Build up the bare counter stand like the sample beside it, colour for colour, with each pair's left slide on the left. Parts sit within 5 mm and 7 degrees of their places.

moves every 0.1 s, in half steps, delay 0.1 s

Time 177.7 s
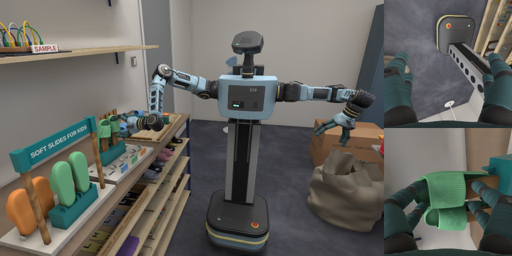C522 R404604518407519532514597482066t519459631i519541631m481541631r481459631e458546561 L666615505467592521408464515112t519566631i519434631m481434631r481566631e700577567

Rt500512500m500488500r500512500
Rt500512500i500488500m500488500r500512500
Rt500501500i500498500m500498500r500502500
Rt500501499i500496499m500496499r500503499
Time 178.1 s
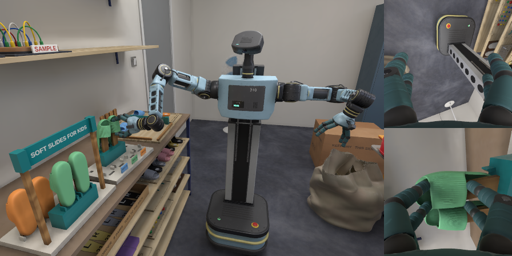C522 R404604518407519532514597482051t519467632i519535631m481534631r481466631e458546560 L666615505467592521408464515112t519566631i519434631m481434631r481566631e700577567

Rt500501499i500495499r500503499
hold
hold
R498494501502500499500
R497490499504498498500
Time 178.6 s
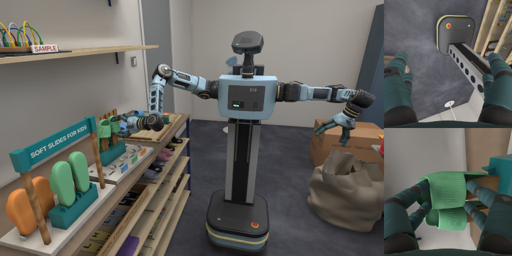C522 R404604518407519532514597482051t519466631i519534631m481534631r481466631e458546561 L666615505467592521408464515112t519566631i519434631m481434631r481566631e700577567

R495490496507498496500
R493492495512498493500
R492494493514496492500
R491494491516496491500
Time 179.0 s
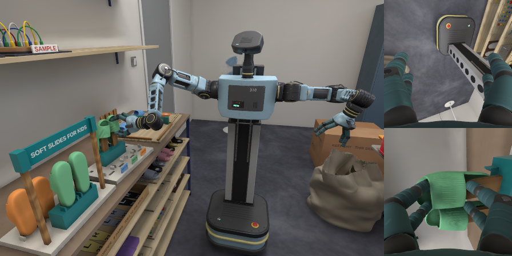C522 R403602517407520532517598487051t519466631i519533631m481533631r481466631e458545560 L666615505467592521408464515112t519566631i519434631m481434631r481566631e700577567

R492494493516496491500
R491494496514496492500
R490494499507498492500
R491494500501498490500
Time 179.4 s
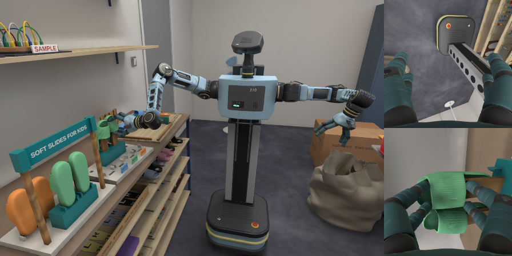C522 R401602515408522531522598496050t519466631i519533631m481533631r481466631e459544560 L666615505467592521408464515112t519566631i519434631m481434631r481566631e700577567

R495498503i500497500
R497504504
R499508503
R501510502
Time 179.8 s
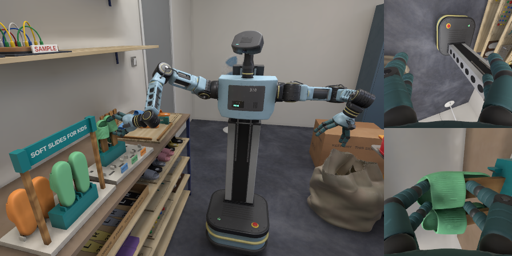C522 R400602515408525531526597496050t519467631i519533631m481533631r481466631e458544561 L666615505467592521408464515112t519566631i519434631m481434631r481566631e700577567

hold
hold
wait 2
R501502502500502500500
R502504504i500498500m500498500r500502500
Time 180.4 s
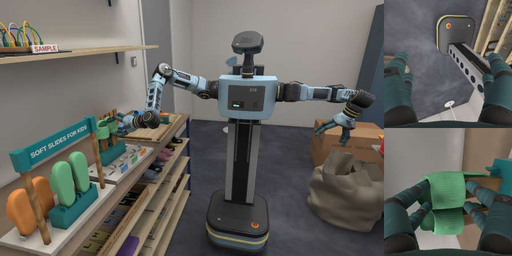C522 R400603515408525531526597496050t519467631i519533631m481533631r481466631e458545560 L666615505467592521408464515112t519566631i519434631m481434631r481566631e700577567

Rt500501500i500499500m500499500r500501500
Rt500499500i500501500m500501500r500499500
Rt500496500i500503500m500503500r500497500
Rt500494500i500505500m500506500r500494500
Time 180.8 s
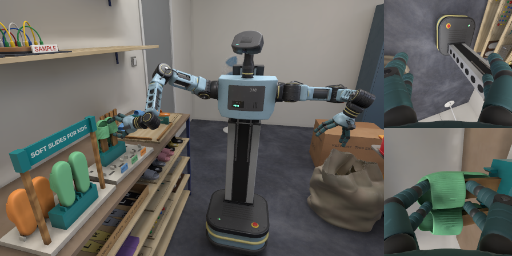C522 R400603516409525532526597496051t519466631i519534631m481533631r481466631e458545560 L666615505467592521408464515112t519566631i519434631m481434631r481566631e700577567

Rt500494500i500506500m500506500
hold
hold
hold
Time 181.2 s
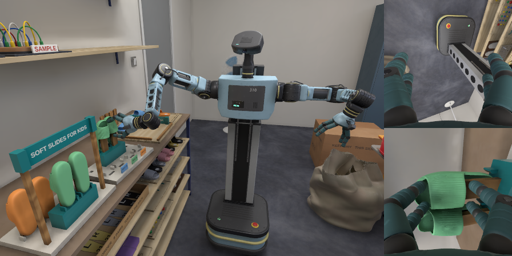C522 R400603516409525532526597496062t519460631i519539631m481539631r481461631e458545560 L666615505467592521408464515112t519566631i519434631m481434631r481566631e700577567

R501498502
R503498501
R504498500
R506500499t500498500i500502500m500503500r500497500
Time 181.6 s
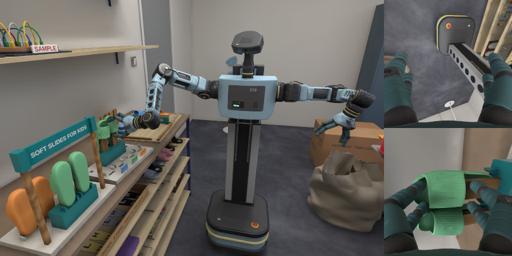C522 R401603515409525532526597496063t519460631i519540631m481539631r481461631e459545560 L666615505467592521408464515112t519566631i519434631m481434631r481566631e700577567

R506500499
R509500500i500502500r500498500
R519498497
R534496491
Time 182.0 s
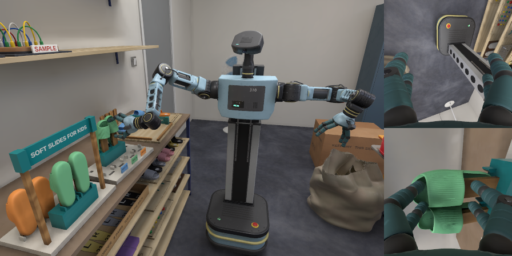C522 R402603515409525532526597496066t519458631i519541631m481542631r481458631e459545559 L666615505467592521408464515112t519566631i519434631m481434631r481566631e700577567

R547496486
R555496484
R542498489
hold
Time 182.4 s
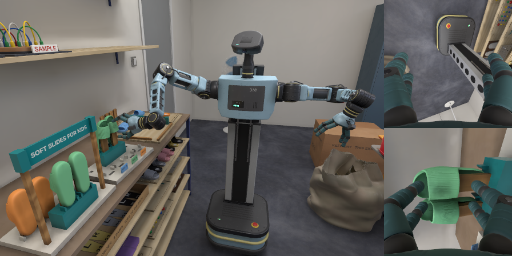C522 R409603512409525532525597496067t519458631i519542631m481542631r481458631e461544557 L666615505467592521408464515112t519566631i519434631m481434631r481566631e700577567

hold
hold
hold
B500501505
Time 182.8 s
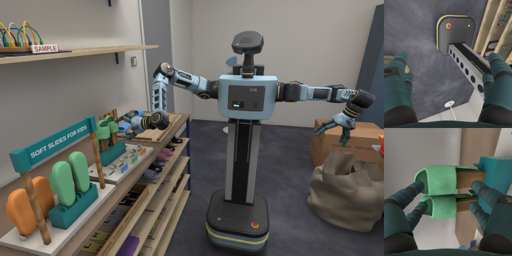C522 R411603512409525532525597496067t519458631i519542631m481542631r481458631e461544556 L666615505467592521408464515112t519566631i519434631m481434631r481566631e700577567

B500504518
B501507536
R505496502 B501511552
B501513560
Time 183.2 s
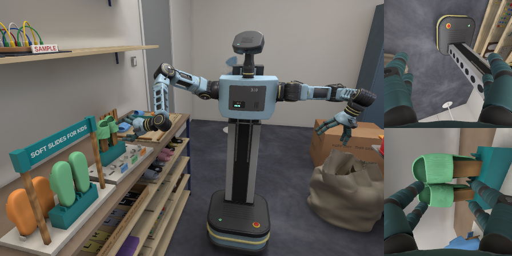C522 R418603500407526525526597498067t519458631i519542631m481542631r481458631e467544544 L673615511466592519407464508112t519566631i519434631m481434631r481566631e704577578

B501513560
B501511553
B501508539
B500504520
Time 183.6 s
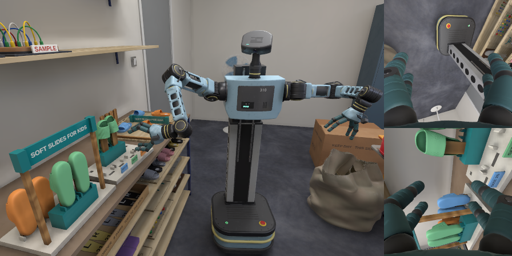C522 R439603475404525511525597502067t519458631i519542631m481542631r481458631e477543529 L689615525463592514407464494112t519566631i519434631m481434631r481566631e708577593

hold
hold
hold
hold
